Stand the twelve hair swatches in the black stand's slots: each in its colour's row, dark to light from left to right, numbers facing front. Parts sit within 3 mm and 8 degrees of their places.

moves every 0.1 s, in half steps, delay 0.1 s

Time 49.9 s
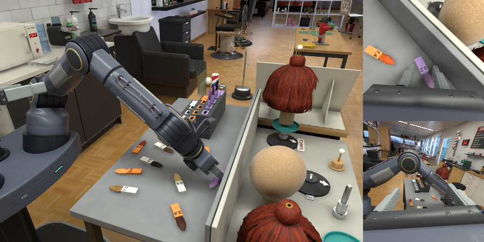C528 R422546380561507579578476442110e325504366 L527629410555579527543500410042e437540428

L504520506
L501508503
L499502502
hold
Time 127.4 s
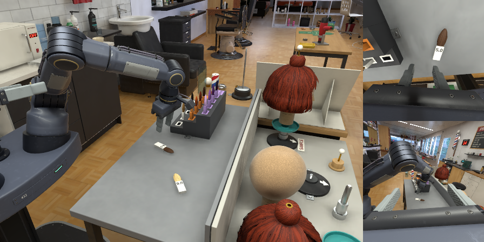C528 R422546381561507579578476442110e325504366 L482620463479595521439504421042e427535422

L491532455517506531500
L494532473516506528500
L497520491509504518500
hold
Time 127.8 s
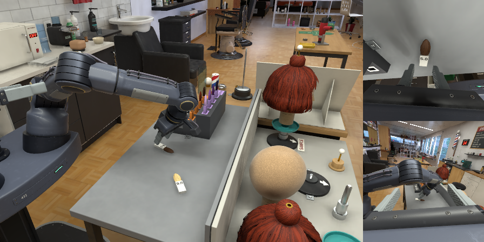C528 R422546380561507579578476442110e325504366 L481627454460585534436500424042e432549415

hold
hold
L500500500
hold
L499508502
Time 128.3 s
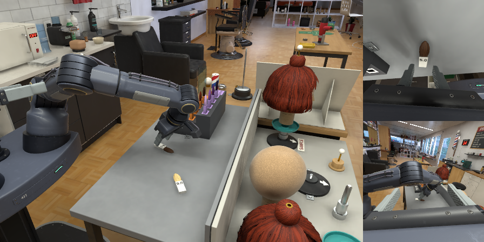C528 R422546381561507579578476442110e325504366 L481627454460585534435500424042e433550415

L499524502
L501532503500498500500
L501526503
L499514502
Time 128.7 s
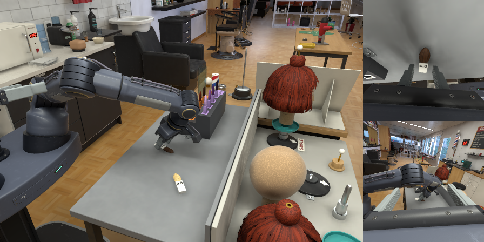C528 R422546380561507579578476442110e325504366 L481632454459585534436500423042e434553415

L497504501
hold
hold
L500498500500500500460
L500498500500500500460
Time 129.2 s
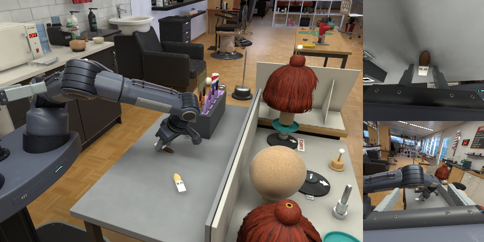C528 R422546381561507579578476442110e325504366 L481633454459585534436500423042e435554415

L499500502500500500460
hold
L497500501500500500467
hold
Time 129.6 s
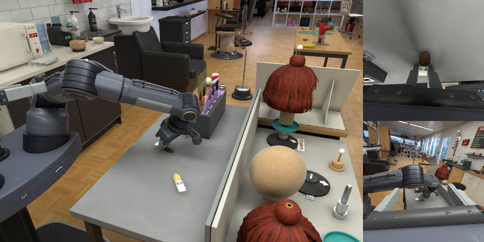C528 R422546381561507579578476442110e325504366 L481633454459585534436500423021e435554415

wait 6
L499500502
hold
hold
L493482508494500492500
L489466515489498482500
L482458530485494474500
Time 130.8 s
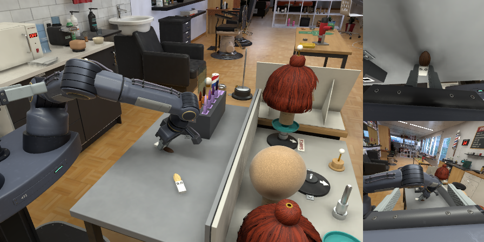C528 R422546380561507579578476442110e325504366 L481632454461586533436500423021e434552415

L482458543484494472500e457430516
L487464553483494469500e464432526
L492468558483494469500e471434537
L497472562481494467500e476434549
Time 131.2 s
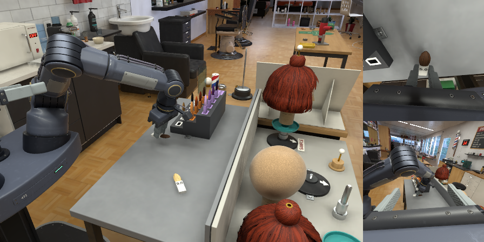C528 R422546380561507579578476442110e325504366 L478624462478595521440504420021e426537419

L501474561483494469500
L507476563483494469500
L511478564481494469500
L513482563481494469500
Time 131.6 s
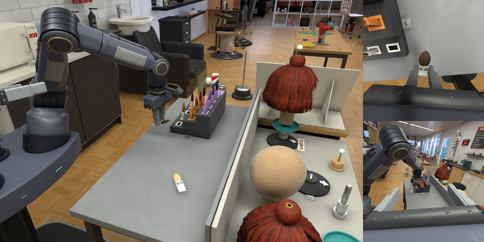C528 R422546381561507579578476442110e325504366 L478619475501600507444506417021e421524431

L515482564483494467500
L518482561483494467500
L522484562481492467500
L527486559481494469500
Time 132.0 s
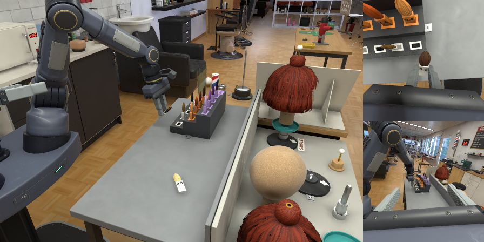C528 R422546381561507579578476442110e325504366 L482615489524597494450507414021e419513450

L529488560481494469500
L532488559481494467500e498494596
L535490555481494467500e507504584
L542494551483494467500
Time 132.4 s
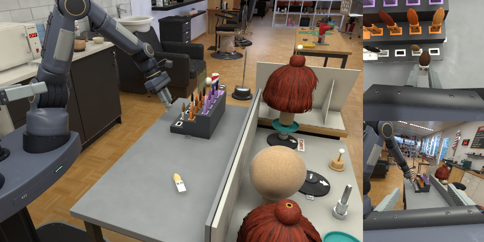C528 R422546381561507579578476442110e325504366 L488613501546587482455505411021e417510472

L546496546481494469500
L549504537481494469500
L552512527481494467500
L544520514483494467500
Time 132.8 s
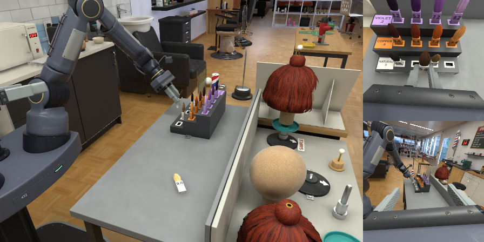C528 R422546381561507579578476442110e325504366 L498613511566571474460503408021e424515485

L530522504484494472500
L515514499489496482500
hold
hold
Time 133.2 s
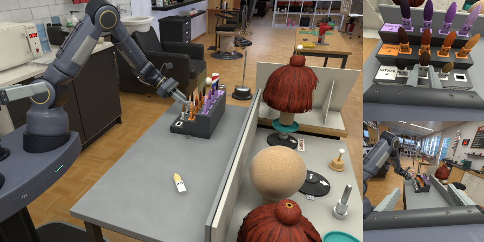C528 R422546381561507579578476442110e325504366 L506617513579554470464500407021e433523491

hold
hold
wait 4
L499502497500498500500
L499510497
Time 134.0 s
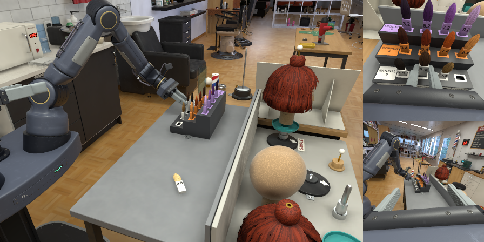C528 R422546381561507579578476442110e325504366 L506617513579553470464500407021e433523491

L499518497
L497522501
L498522499
L498520499
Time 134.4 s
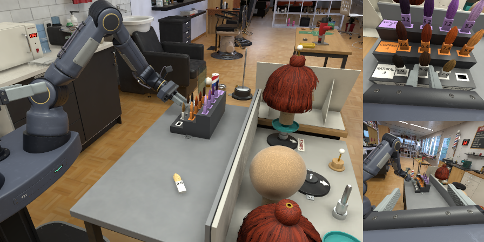C528 R422546381561507579578476442110e325504366 L506620512579553470465500406021e436525491

L496512499
hold
hold
L498498499500500500521
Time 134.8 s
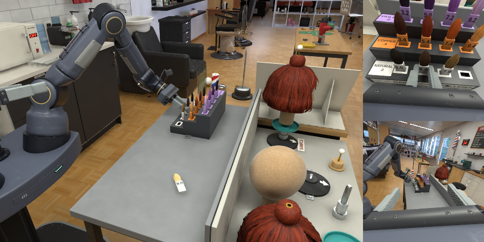C528 R422546381561507579578476442110e325504366 L506623512579553470465500406021e437527492

hold
hold
hold
hold
hold
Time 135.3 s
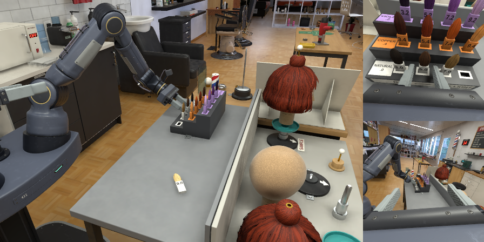C528 R422546381561507579578476442110e325504366 L506623512579553470465500406042e437527492

L489492503501504503500e497496495
L473484506505512504500
L459474497508518507500
L443472482508520507500
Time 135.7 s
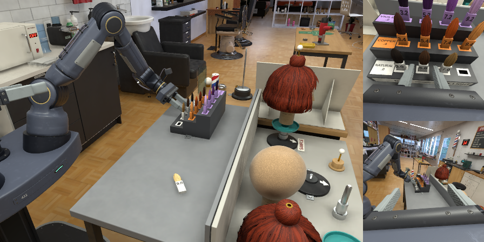C528 R422546381561507579578476442110e325504366 L503622513577555468461501408042e436526491

L441474456508520507500
L446480428508520507500
L455486410508518509500
L465490400508518509500e452464474
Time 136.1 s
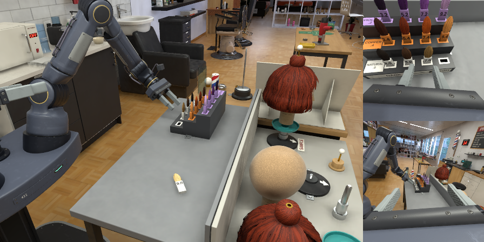C528 R422546381561507579578476442110e325504366 L492617504569561461449504414042e426517490

L476494398508520509500
L483498396508520507500
L488500395508520507500
L491500398506520506500
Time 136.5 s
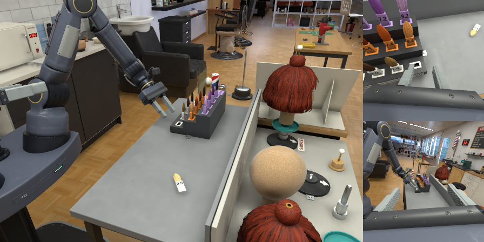C528 R422546381561507579578476442110e325504365 L487616483560567456437506423042e417511485

L495500398506518508500
L498502396508518509500
L500504395508520507500e505500451
L503506400508520507500e512504443
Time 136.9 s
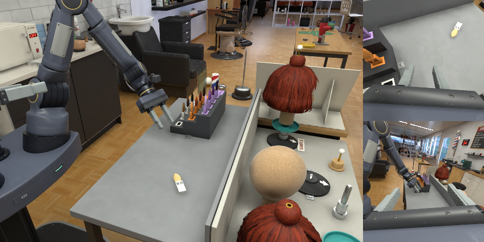C528 R422546381561507579578476442110e325504366 L486617461549573452426506433042e415509479

L506506397508518507500e515506440
L510506398506518506500e518510437
L511508401506518506500e519516428
L514510399506520506500
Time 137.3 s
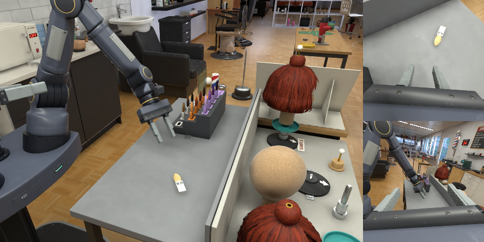C528 R422546381561507579578476442110e325504366 L487618439539578451418505444042e418510466

L518510399508520507500
L522512404508518507500
L524516407506518506500
L525520422506518508500
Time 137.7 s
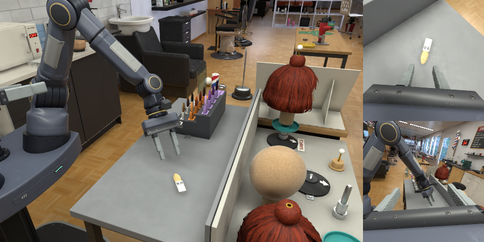C528 R422546381561507579577476442110e325504366 L492621417527583451410504456042e422516449

L525520441506520508500
L521522462508520507500
L512518481505514504500
L504510493
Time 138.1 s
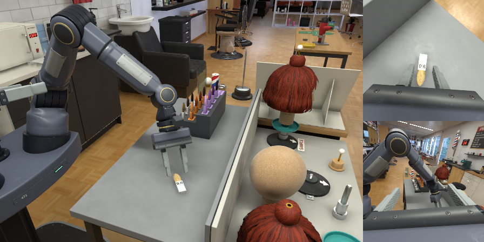C528 R422546380561507579578476442110e325504366 L497626404515587453405500470042e428525437

L499502502500502500500
L499498504500500500500
L499498502
hold
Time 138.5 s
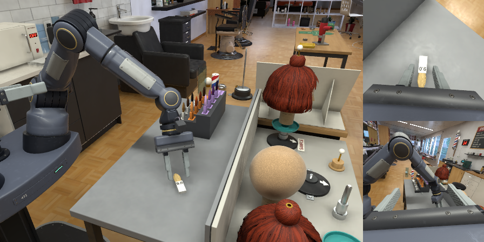C528 R422546381561507579578476442110e325504366 L498627403513588453404500473042e429527436

hold
hold
L499498502
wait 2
L502514501
L503530499
L501530498
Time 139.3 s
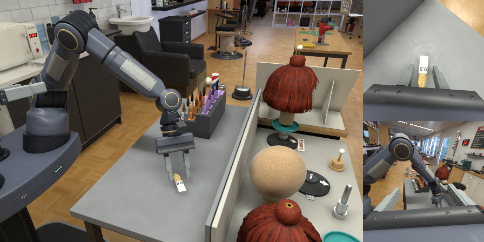C528 R422546381561507579578476442110e325504366 L498629403513588453404500472042e430527436

L501520498
hold
hold
L497498501
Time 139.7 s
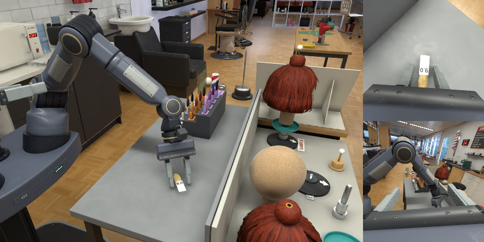C528 R422546381561507579578476442110e325504366 L498633402513588453404500472042e432530435

L497498501500500500460
L497498501500500500460
L499498502500500500460
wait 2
L498498499500500500471
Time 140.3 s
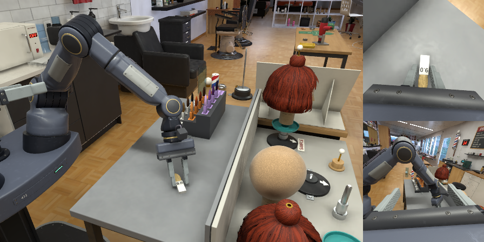C528 R422546381561507579578476442110e325504366 L498633402513588453404499472022e432530435

hold
hold
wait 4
L498482508504506493500
L498464514510514489500e475480494
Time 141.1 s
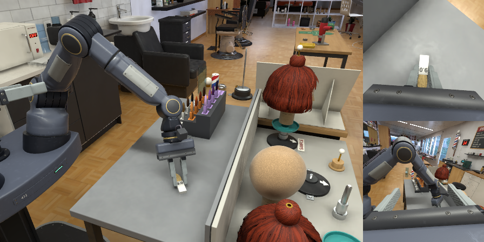C528 R422546381561507579578476442110e325504366 L498633402513588454404499472021e432530435

L498458525514520483500e470476496
L497466535517524480500
L497472543519526479500
L496476545521526480500
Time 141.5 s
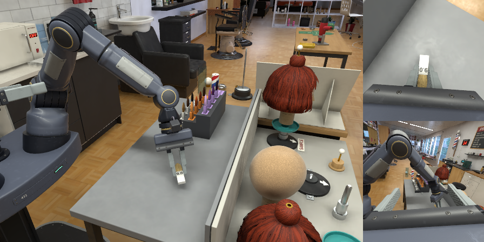C528 R422546380561507579578476442110e325504366 L498626407517590460402513486021e427525436

L495480547519526479500
L495482547519524479500
L495482549519524479500
L495484549519524479500
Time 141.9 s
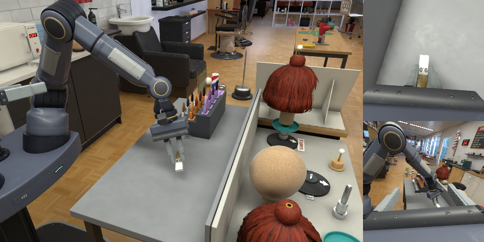C528 R422546381561507579578476442110e325504366 L497622417525592469404529508021e421519439

L495486549519526479500
L495486549519526479500
L497486549519524479500
L496486551519526479500
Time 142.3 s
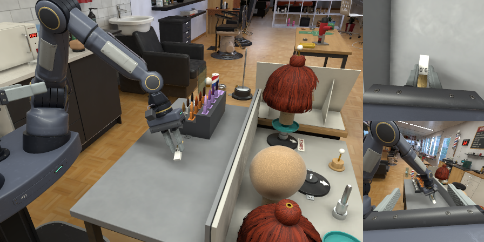C528 R422546381561507579578476442110e325504366 L497619427534591477413540530021e417514444

L496488551519526479500
L495488549519524479500
L495488549519524479500
L497490549519524479500
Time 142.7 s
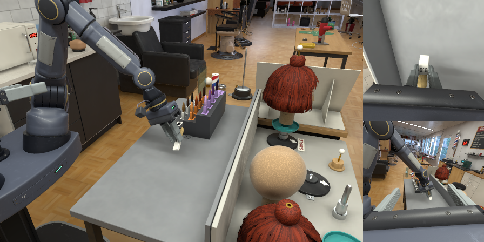C528 R422546381561507579578476442110e325504366 L496616437545588482428547552021e414510452

L497490549519526479500
L497490549519526479500
L497490549519524481500
L496492551519524479500
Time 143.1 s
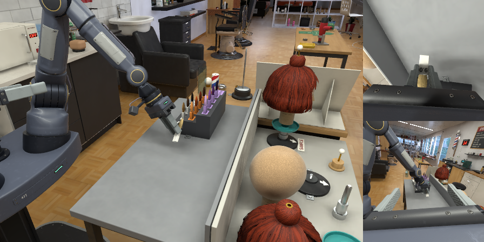C528 R422546381561507579578476442110e325504366 L495614448555582485448548570021e412507464

L497492549519524479500
L494492551519526479500
L494492551519526479500
L497494549518524478500
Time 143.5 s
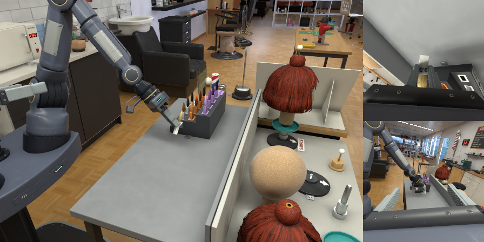C528 R422546381561507579578476442110e325504366 L495613458564575485469543585021e410507480

L497494549519526479500
L498494552519526479500
L496494551519526479500
L497496549518524478500
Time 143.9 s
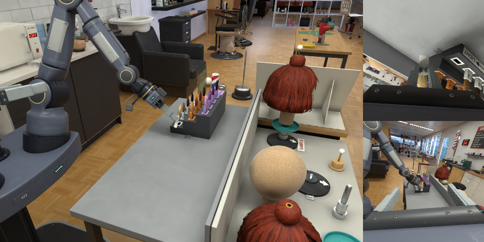C528 R422546381561507579578476442110e325504366 L495612469572567483492533594021e408509494

L497498549519524479500
L499502550519526479500
L501506549519526479500
L502510547519526479500
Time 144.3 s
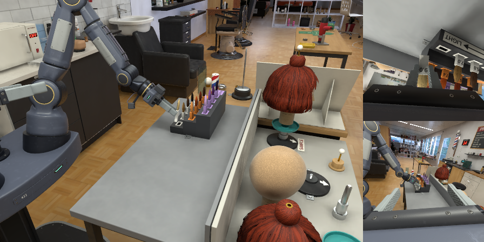C528 R422546381561507579578476442110e325504366 L494611479578558477514519597021e407511501

L504520533519524479500
L507526519518522483500
L506518508510514489500
L501506503504506495500
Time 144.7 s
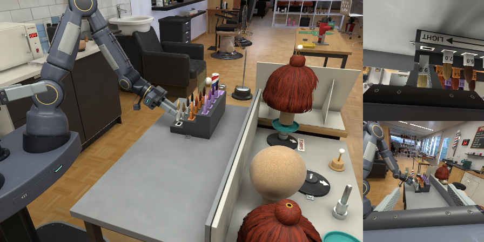C528 R422546381561507579578476442110e325504366 L496615486582550470533503594021e414516505

hold
hold
hold
L497506501
L496514501
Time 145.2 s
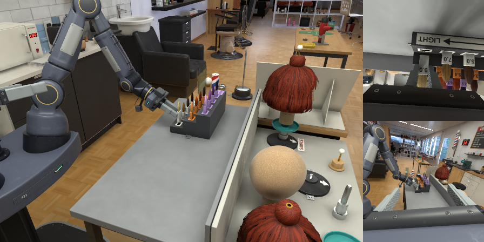C528 R422546381561507579578476442110e325504366 L496616487582548469536500593021e415517506

L496520501
L496522499
L498522499
L498520499
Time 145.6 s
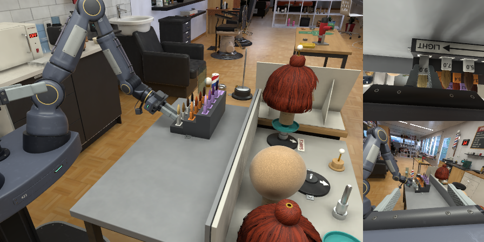C528 R422546381561507579578476442110e325504366 L496620487582548469536500593021e419519507

L497512501
hold
hold
hold
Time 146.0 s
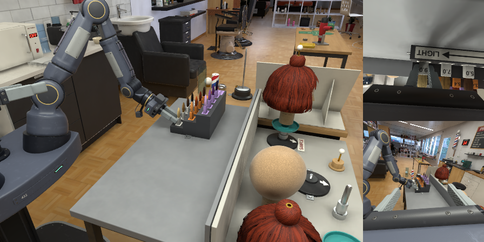C528 R422546381561507579578476442110e325504366 L496623487582548469535500593021e421521507

L498498499500500500521
hold
hold
hold
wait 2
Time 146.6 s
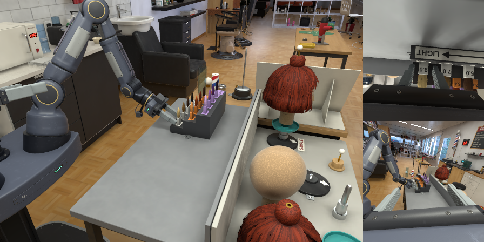C528 R422546381561507579578476442110e325504366 L496623487582548469535500593042e421521507

L491492501
L479480508
L466466521
L462454532
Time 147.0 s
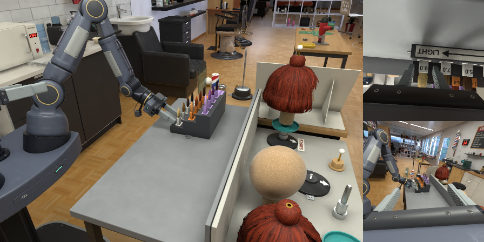C528 R422546381561507579578476442110e325504366 L494622488582548469535500593042e419520507

L470446541
L485442548
L497446543
L498456531
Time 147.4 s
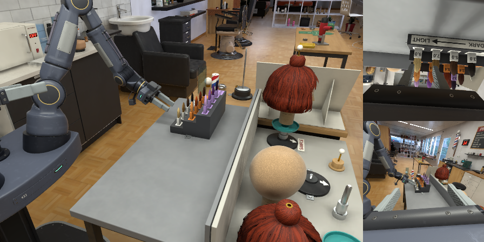C528 R422546381561507579578476442110e325504366 L488611496582548469535500594042e406513505

L496468520
hold
L499496502500500500500
hold
